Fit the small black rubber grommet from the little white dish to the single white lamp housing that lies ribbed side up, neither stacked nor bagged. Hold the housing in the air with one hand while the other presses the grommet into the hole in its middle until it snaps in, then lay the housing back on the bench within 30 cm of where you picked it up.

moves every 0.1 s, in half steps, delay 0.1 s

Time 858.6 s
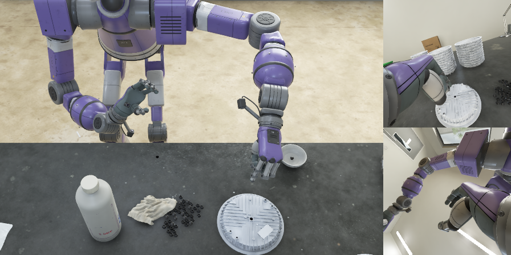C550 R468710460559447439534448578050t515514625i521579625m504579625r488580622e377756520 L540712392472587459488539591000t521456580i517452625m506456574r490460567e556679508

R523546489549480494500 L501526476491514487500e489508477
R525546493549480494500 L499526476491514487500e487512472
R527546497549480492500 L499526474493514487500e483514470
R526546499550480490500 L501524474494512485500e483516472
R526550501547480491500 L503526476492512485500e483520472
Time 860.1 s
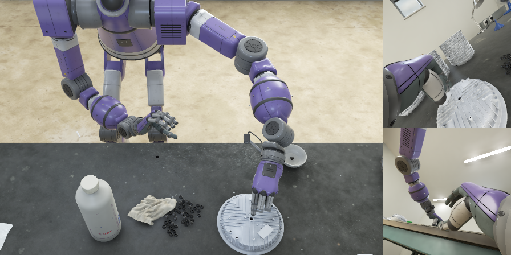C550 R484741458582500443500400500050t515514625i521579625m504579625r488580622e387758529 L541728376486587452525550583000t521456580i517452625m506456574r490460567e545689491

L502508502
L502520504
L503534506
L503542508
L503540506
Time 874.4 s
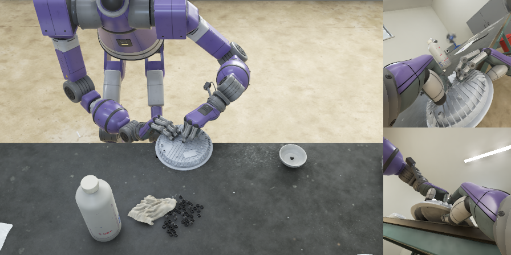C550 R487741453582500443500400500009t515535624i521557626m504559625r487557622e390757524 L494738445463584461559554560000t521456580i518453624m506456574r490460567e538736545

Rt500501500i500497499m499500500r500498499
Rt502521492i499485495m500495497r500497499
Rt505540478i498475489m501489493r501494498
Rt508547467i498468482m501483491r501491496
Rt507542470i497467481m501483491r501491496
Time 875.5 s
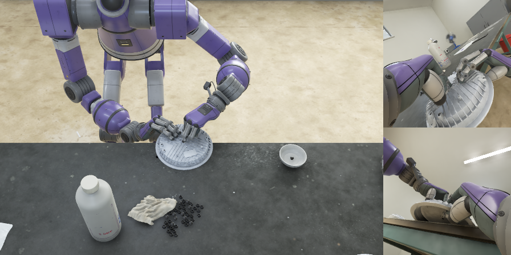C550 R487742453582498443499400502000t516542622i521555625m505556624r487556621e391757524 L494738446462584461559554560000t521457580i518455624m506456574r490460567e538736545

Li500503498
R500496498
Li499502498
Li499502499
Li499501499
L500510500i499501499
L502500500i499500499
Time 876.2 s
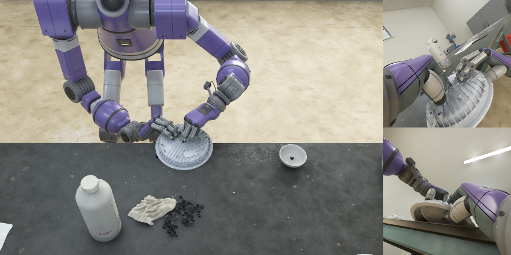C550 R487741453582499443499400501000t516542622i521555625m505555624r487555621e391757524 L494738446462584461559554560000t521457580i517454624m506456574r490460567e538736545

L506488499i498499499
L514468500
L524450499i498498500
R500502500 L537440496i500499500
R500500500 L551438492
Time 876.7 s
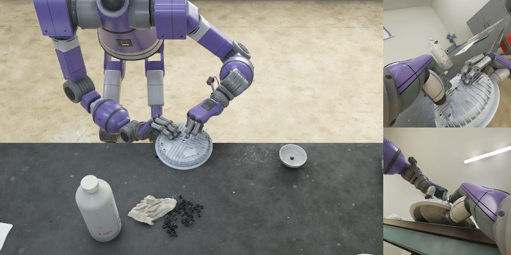C550 R487740453582499443500400501000t516541622i521555625m505555624r488555621e390757524 L498731446463585462559553561000t521457580i518455624m506456574r490460567e542732543

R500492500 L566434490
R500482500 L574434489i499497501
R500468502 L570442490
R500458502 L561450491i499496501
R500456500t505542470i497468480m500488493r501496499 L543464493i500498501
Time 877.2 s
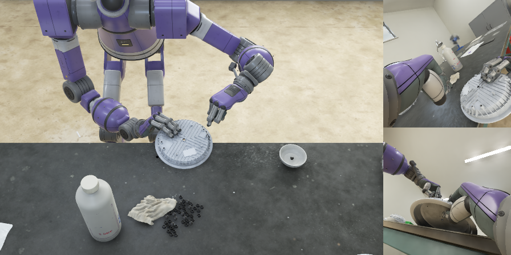C550 R487736453582500443500400500000t517541622i521555625m505554623r488553620e390757524 L515714443463585462559553561000t521457580i518454624m506456574r490460567e549723537

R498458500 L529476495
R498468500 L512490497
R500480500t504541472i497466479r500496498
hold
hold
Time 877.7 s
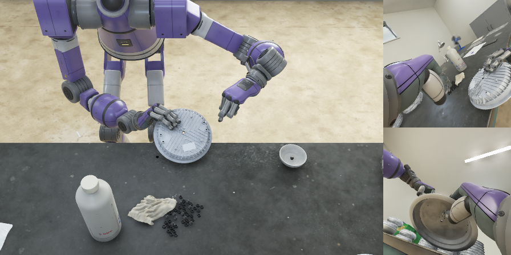C550 R487727453582501443501400500000t518542622i521556626m504554623r488552620e389757524 L522709442463585462559553561000t521456580i518452624m506456574r490460567e552719535

hold
Lt500499502i499497501
Lt499501516i497483504
Lt497518537i497466504
Rt503541472m501488493r501496499 Lt495546540i499456500
Lt496550525i499461496
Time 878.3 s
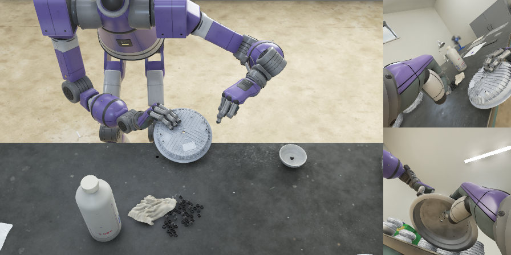C550 R487727453582500443501400500000t518542622i521556626m504554623r488552620e389757524 L522709442463585462559553561000t520458599i515436628m506456574r490460567e552719535

Lt498536507i501477496
Lt499518499i500487497
Li500491497
Li500493498
Lt500502500
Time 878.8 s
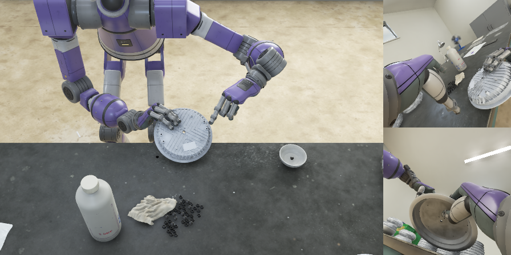C550 R487727453582500443500400500000t518542622i521556625m507554623r488552621e389757524 L522709442463585462559553561068t515510623i515399625m506456574r490460567e552719535

Rt502540472i497466478
hold
R500498500498500500500 L502500500t500492501i500503501
R500494504494500501500 L506502499500498500500t500487501i500509501
R501490510486498502500 L512502497504496498500t500485501i500512501
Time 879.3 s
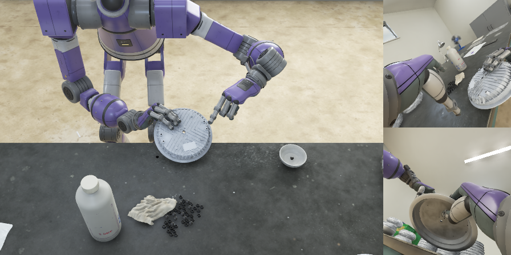C550 R487727453582500443500400500000t518542622i521556625m507554623r488552621e389757524 L522709442463585462559553561070t515510623i515396624m506456574r490460567e552719535

R504480517475496505500 L521504496506490497500t500487500i500512500
R505472523465496510500 L531506496509484495500t500487500i500512500
R505468529456496513500 L539508495513482495500t500486500i500513500
R506470533450494516500t501540473 L543508495513480493500t500486500i500512500
R506476535450492516500 L543510493513480493500t500489500i500512500
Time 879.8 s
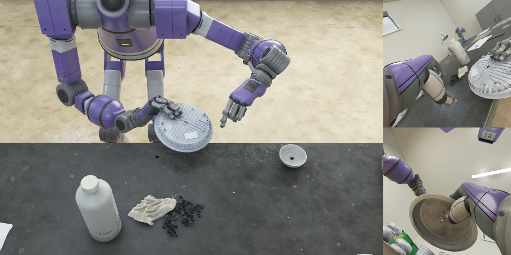C550 R488721458584492447507404527000t518542622i521556625m507554623r488552621e385755517 L529710441469588465554547570037t515488624i515416625m506456574r490460567e553716536

R504480537450492516500 L541510493513480493500t500491500i500512500
R504488535450492516500 L541510495513480493500t500492500i500511500
R504494533450494518500 L543508493513480493500t500495499i500507499r500500499
R502500530449494520500 L545508493515478496500t502476492i503525491m500500497r500500497
R501504526451494520500 L543508493515478494500t500498500i500502500m500500501r500500499
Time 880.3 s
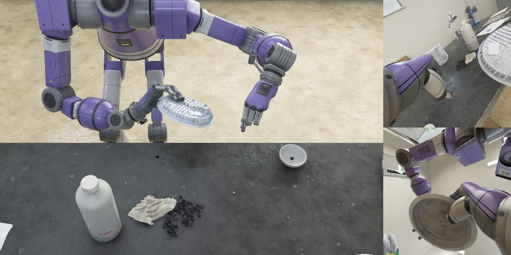C550 R489716469589483458518430569000t518542622i521556625m507554623r488552621e376749502 L541713440481594472541534585014t515473624i515433625m506457574r490460566e556710537

R499508524451494520500 L543510493513480493500t501489497i502511497m500500499r500500499
R498508520453494523500 L543510493513480493500t502478490i504520490m500500497r500499498
R496504514453494523500 L543510493513480493500t499508502i498492502m500500501r500500501
R495502507451496524500 L543508493513480493500r500500502
R492500501453498525500 L543508493513480493500i498487504m500500502
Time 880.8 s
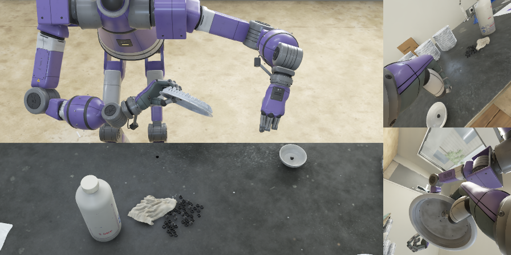C550 R489718475595485471524472593000t518542622i521556625m507554624r488552621e368737488 L554716438490598481525520595000t516459621i517448621m506457572r490459564e559703537

R488496497453498525500t500539474m498487493r500495498 L545510491513478493500m500500501
R487496490453498525500 L543510491513478493500
R486498482455500525500 L541510493513482495500
R483500474455504527500i497465477m501488493r501494497 L541516493511486495500
R479502469455504527500 L539522495506488497500
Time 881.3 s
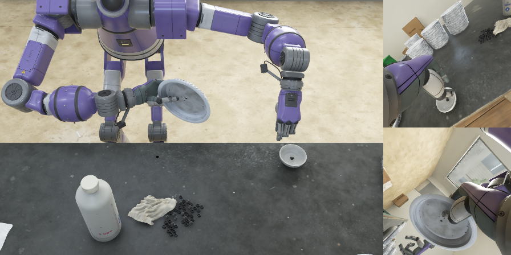C550 R486719474597496476524521595000t517542622i521556625m504554624r488551621e361715472 L566719437498600493507507600011t515472624i515435625m506457575r490460566e561693534

R476504463455506525500 L535526496504492496500
R475506455455508525500 L533532494
R472510450455508525500e502380484 L531534494
R470514448457510523500e511380491 L529534495
R472516448459510519500e518392498 L525528497
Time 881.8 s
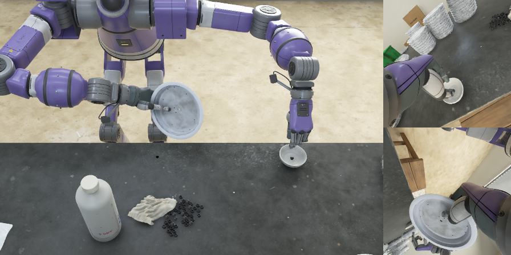C550 R480721462595507469519565574000t517542622i521556625m506554624r488551621e359684465 L576727435500600497501503600012t515472624i515435625m506457575r490460566e562687532

R474516451464510518500e520412502 L520522498e501466494
R472516450466510518500e505462505 L516516498e501458494
R466514444459512519500e485518504 L512514497
R460510433453518519500e473542505 L508510499
R458500429454520517500e473540507
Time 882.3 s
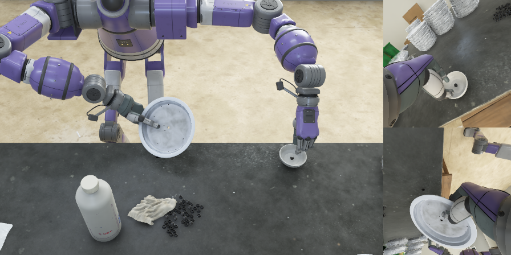C550 R471726448590510457511589544000t517542622i521555625m506554624r488551621e360669465 L581733435500600497501503600012t515472624i515435625m506457575r490460566e562678531

R461490435456518515500e481530506
R463486441460518513500
R471486454467514510500
R481490470477508505500
R488494482488506503500 L500500500
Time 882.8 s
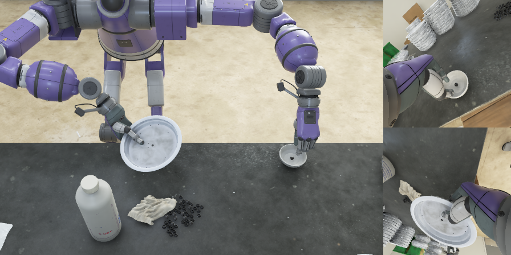C550 R461724430581502441502600505000t517542622i521555625m506554624r488551621e354676466 L582733435500600497501503600012t515472624i515435625m506457575r490460566e562678530

hold
hold
R502500500500500500500
hold
R500498500500500502500 L498502498
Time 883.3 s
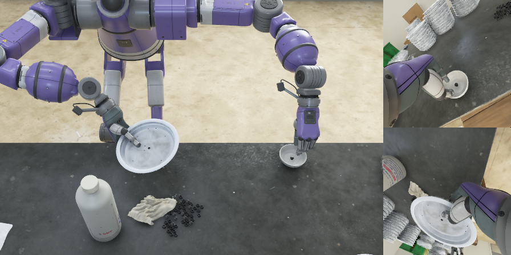C550 R460723428579500439500600500000t517542622i521555625m506554624r488551621e354677467 L582733435500600497501503600012t515472624i515435625m506457575r490460566e562677530

R498496500497500508500 L493506491
R500496500494500513500 L489514487
R500494500494500519500e525464493 L489524487
R500492500491500521500 L491528489
R500492500494500515500 L496528496
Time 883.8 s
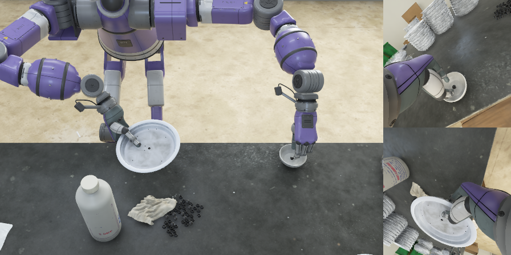C550 R459722428579506439490599497000t517541622i521555625m506554624r488551621e357672466 L580736432500600497501503600012t515472624i515435625m506457575r490460566e561673527

R500494500497500510500 L500522498
R500498500 L500514500
L500506500
hold
hold
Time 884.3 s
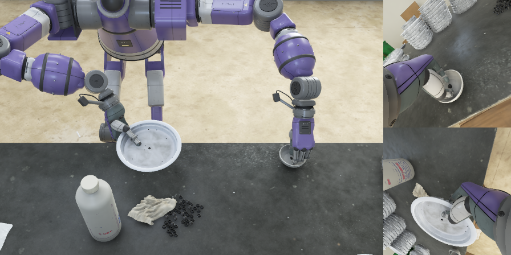C550 R459722428578510439482598493000t517541622i521555625m506554623r488551621e360668465 L579741431500600497501503600012t515472624i515435625m506457575r490460566e560672525

hold
Lt500495500i500505500
hold
Lt500495500i500505500
Lt500495500i500503500
Lt500499500m500500499
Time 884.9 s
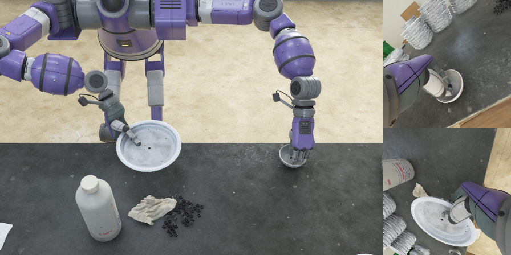C550 R459722428578510439482598493000t517541622i521555625m506554623r488551621e360669465 L579741432500600497501503600005t515468624i516440626m506457575r490460566e560672525

Lt500499500i500502500m500500498r500500499
Lt500498500i500501500m500500499r500501500
Lm500500501r500500501
Lt500498500m500500501r500500501
Lt500498500
hold
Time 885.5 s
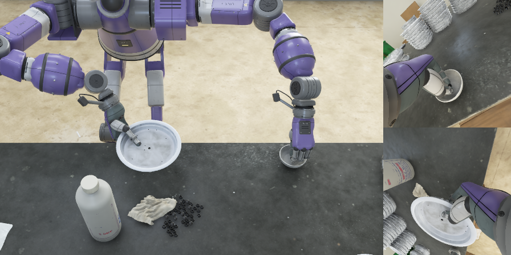C550 R459722428578510439482598493000t517541622i521555625m506554623r488551621e360669465 L579741432500600497501503600001t515465625i516442626m506457574r490460566e560672525

hold
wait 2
L498502500i500501499
L494500501
L492500501t501499499
L492500499
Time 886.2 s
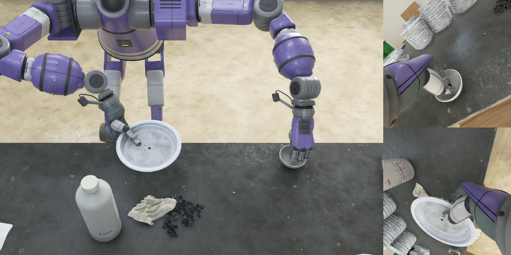C550 R459722428578510439482598493000t517541622i521555625m506554623r488551621e360669465 L579741432500600497501503600001t514464625i516441625m506457574r490460566e560672525

L492500499
L492500501
Lm500500499r500500499
hold
Lm500500499r500500498
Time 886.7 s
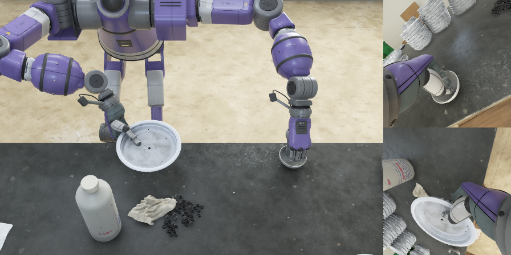C550 R459722428578510439482598493000t517541622i521555625m506554623r488551621e360669465 L577741432500600497501503600000t515464624i516442625m506457574r490460566e561673526

Lm500500499
Lt500501500m500500501r500500501
Li500499500m500500501r500500501
Lt500503500i500498500
Lt500505501i500495501
Lt500506501i499494501
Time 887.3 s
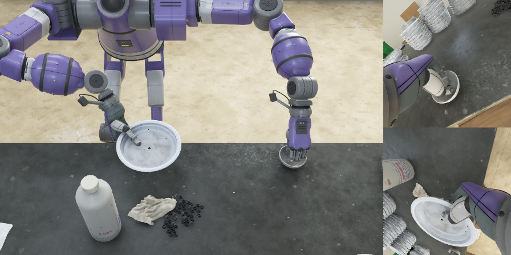C550 R459722428578510439482598493000t517541622i521555625m506554623r488551621e360669465 L577741432500600497501503600002t515466624i516441625m506456574r490460566e561673526

Li499495500
Lt500503500
Lt500502500
Lt500502500
Lt500501500
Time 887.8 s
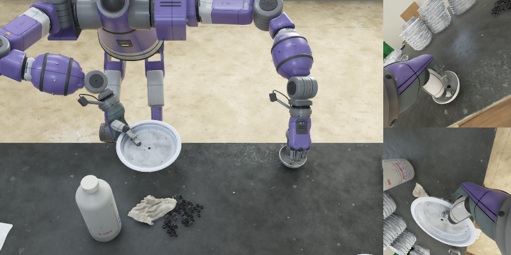C550 R459722428578510439482598493000t517541622i521555625m506554623r488551621e360669465 L577741432500600497501503600010t515471624i515436625m506456574r490460566e561673526

hold
hold
L500500500500508500500
L502500500500518500500
L504500500500528500500
L504498500500536500500
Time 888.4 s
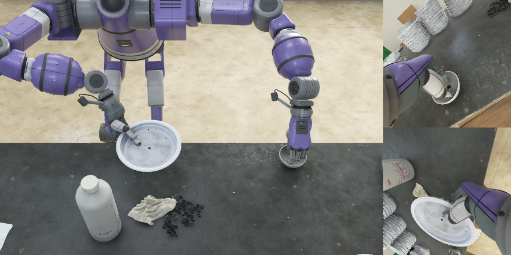C550 R459722428578510439482598493000t517541622i521555625m506554623r488551621e360669465 L577741432500600497508503600011t515471624i515436625m506456574r490460566e561673525

L502500500500542500500
L502500498500544500500
L500500498500542500500
L500500498500538500500
Re500500502 L500502500498526500500e491514473
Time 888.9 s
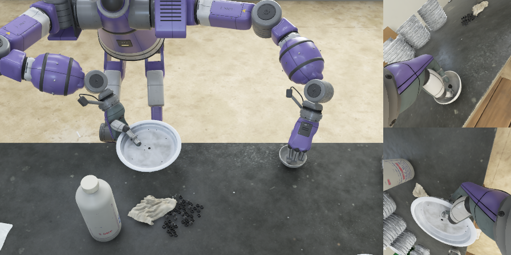C550 R459722428578510439482598493000t517541622i521555625m506554623r488551621e360668465 L577741432499600497544503590011t515471624i515436625m506456574r490460566e558673515

L498502500498514500500
L500502502500506500500
hold
hold
hold
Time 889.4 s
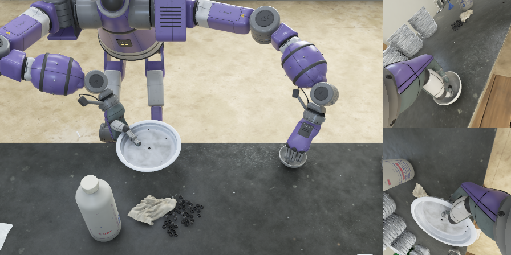C550 R459722428578510439482598493000t517541622i521555625m506554623r488551621e360668465 L577741431498600497556504583010t515471624i515436625m506456574r490460566e557675511

L502500502500506500500
L502500502500510500500
L500500502500510500500e497514490
L500502502500508500500
hold
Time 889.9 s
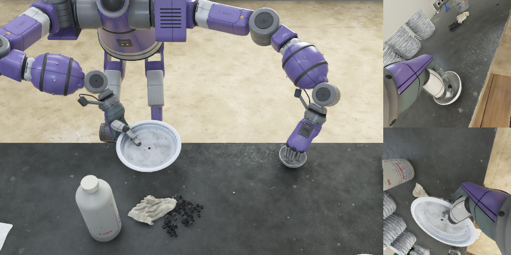C550 R459722428578510439482598493000t517541622i521555625m506554623r488551621e360668465 L577741432498600497560504580011t515471624i515436625m506456574r490460566e556676509

L500502500500502500500
hold
hold
Lt499496500i500504500
Lt500496500
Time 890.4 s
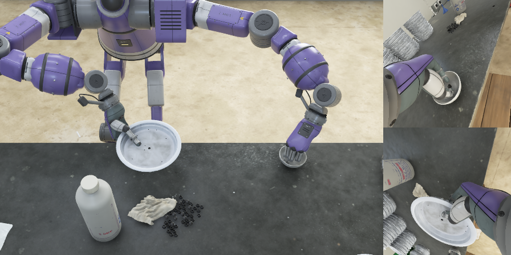C550 R459722428578510439482598493000t517541622i521555625m506554623r488551621e360668465 L577741432498600497562504578010t515471624i515436625m506456574r490460566e556677508

Lt500496500
Lt500496500i500504500
Lt500496500
Lt500495500i501504500
Lt500495500i501504500
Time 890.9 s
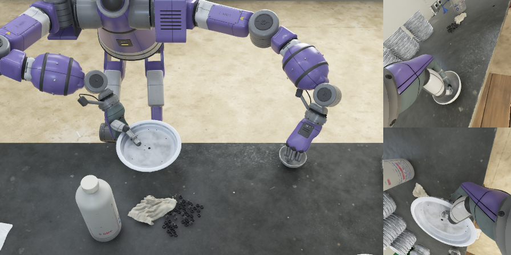C550 R459722428578510439482598493000t517541622i521555625m506554623r488551621e360668465 L577741432498600497562503578002t515466625i516442625m506456574r490460566e556677508

Lt500498500i500501500
Lt500499499m500500499
Lr500500499
Lm500500498
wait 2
L500498500
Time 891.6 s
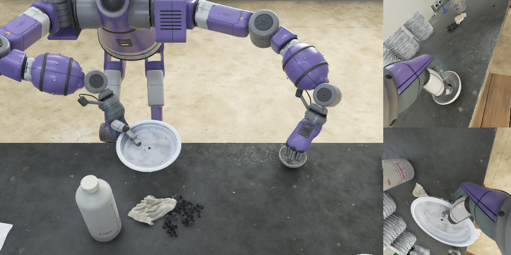C550 R459722428578510439482598493000t517541622i521555625m506554623r488551621e360668465 L577741432498600497562504578001t515465624i516442626m506456573r490460565e556677508

L500494500
L502484500
L500474500e504500504
L498462500
L494450499
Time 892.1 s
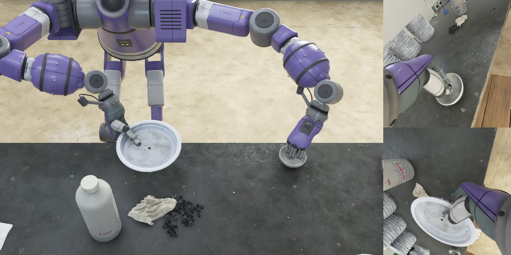C550 R459722428578510439482598493000t517541622i521555625m506554623r488551621e360668465 L577737432498600497562504578001t515465624i516442626m506456572r490460565e556676509

L480438498504498504500
L464434498507494511500
L446434496508492515500
L436434494508492517500
L428434494510492517500
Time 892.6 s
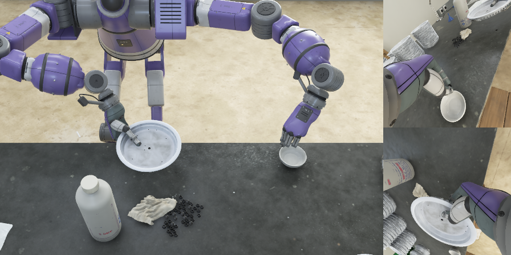C550 R459722428578510439482598493000t517541622i521555625m506554623r488551621e360668465 L568720431490599501558505581001t515465624i516442626m506456572r490460565e557671513

L424436493512490520500
L420450493512488522500
L414464492512488522500
L406478491513488524500
L402490491513488526500
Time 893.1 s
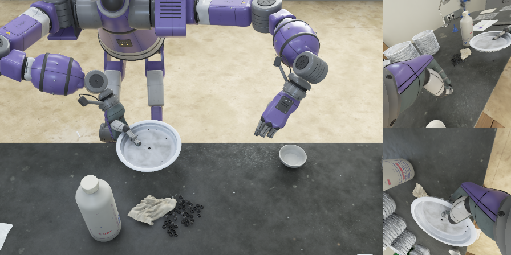C550 R459722428578510439482598493000t517541622i521555625m506554623r488551621e360668465 L545706429471595510548506587001t515465624i516442626m506456572r490460565e558668516

L402496491513486526500
L402496491513486526500
L402494491513486526500
L400496490513486526500
L400496490513486526500
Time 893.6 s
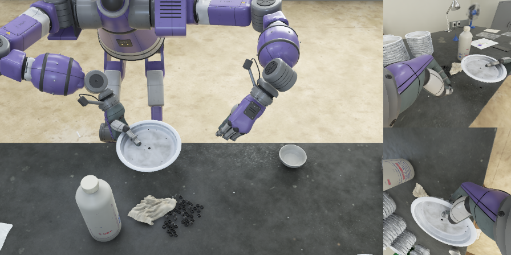C550 R459722428578510439482598493000t517541622i521555625m506554623r488551621e360668465 L517704427448584516535504593001t515465624i516442626m506456572r490460565e557667515

L404498491511488523500
L410504493510490519500
L420514495508492515500
Rt500541473i497466478m499489494r501493497 L432524498505494511500
L444532499
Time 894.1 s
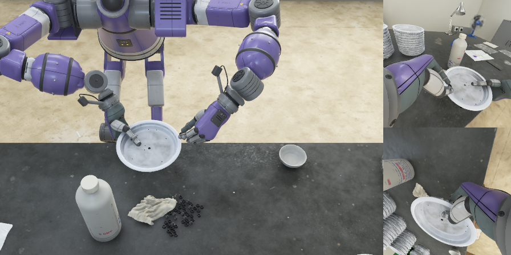C550 R459722428578510439482598493000t517541622i521555625m506554623r488551621e360668465 L492705425432571518526500597001t515465624i516442626m506456572r490460565e555665510

L450536500
Rm500491495 L456534499
L468526500
Rm501492496 L478516501
Rm502494497r502492497 L490506501
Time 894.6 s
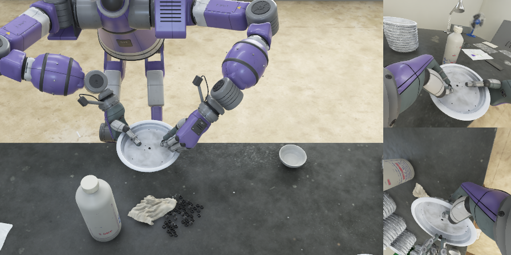C550 R459722428578510439482598493000t516541622i521555625m502553623r488551621e360668465 L480714425432571518525500597001t515465624i516442626m506456572r490460565e553665504

hold
Rm501492496 L500500500
hold
Rm501491495r500493496
L492502499
L484506498
